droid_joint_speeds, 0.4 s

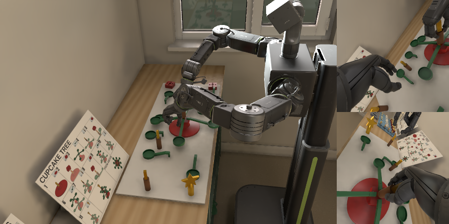R joints 95 32 -103 104 82 -44 15, 505 -1 139, 0 -2 -100, 49 87 -2, 18, tips 13 22 104, 20 52 105, 5 53 105, -9 36 47, -18 35 43. L joints 124 63 -123 120 78 -51 43, 504 219 214, 0 0 -100, -94 34 0, 27, tips 13 -20 105, 20 -59 105, 6 -59 105, -9 -33 56, -18 -33 50. Torso joints 734. Base. Camera 249 1221 991, 22 -79 -57, -97 -21 -8

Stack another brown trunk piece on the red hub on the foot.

[-0.03, -0.01, 0.00, -0.03, 0.03, 0.01, -0.07, 0.97, 0.000, 0.000, 0.000, 0.000, 0.000, 0.000, 0.000, 0.000, 0.000, 0.000, 0.000, 0.000, 0.000, 0.000, 0.000, 0.00, 0.00, 0.00, 0.00, 0.00, 0.00, 0.00, 0.67, 0.000, 0.000, 0.000, 0.000, 0.000, 0.000, 0.000, 0.000, 0.000, 0.000, 0.000, 0.000, 0.000, 0.000, 0.000, 0.000, 0.000, 0.000, 0.000]
